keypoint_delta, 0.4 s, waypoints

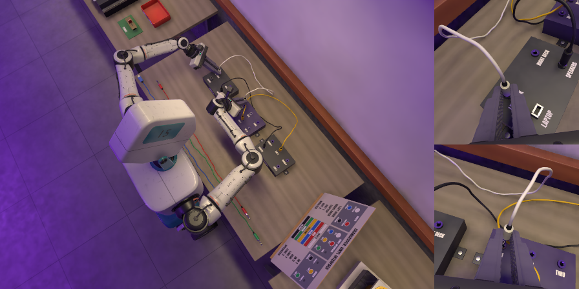R 49 1347 664, 51 73 46, 69 -2 -73, 12. L -83 1389 870, 66 73 -19, -29 0 -96, 12. Base. Camera 1459, -6 95 31, 100 6 0

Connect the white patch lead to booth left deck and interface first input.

R499507500509498492493499510 L501502500502500510495500487
